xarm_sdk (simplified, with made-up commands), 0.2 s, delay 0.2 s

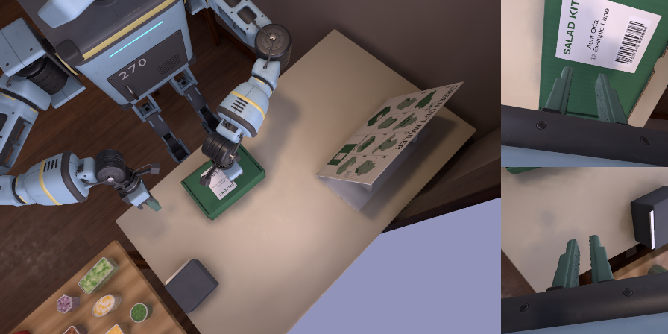R 433 -255 163, 38 0 -93, 93 1 38, 14. L 485 -9 122, -1 -2 -100, -100 -1 1, 29. Base. Camera 805 -74 1049, -30 13 -95, 62 78 -9
right.set_servo_cartesian([433.0, -255.2, 162.5, 157.9, 0.1, 90.4])
right.set_gripper_position(108)
left.set_servo_cartesian([484.6, -9.1, 122.0, 179.4, -0.9, -89.3])
left.set_gripper_position(225)
base.move(0.0, 0.0, 0.0)

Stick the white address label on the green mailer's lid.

right.set_servo_cartesian([433.2, -255.1, 162.5, 157.9, 0.2, 90.4])
left.set_servo_cartesian([488.8, -50.6, 98.2, 179.4, -0.9, -89.2])
base.move(0.1, 0.0, 0.0)
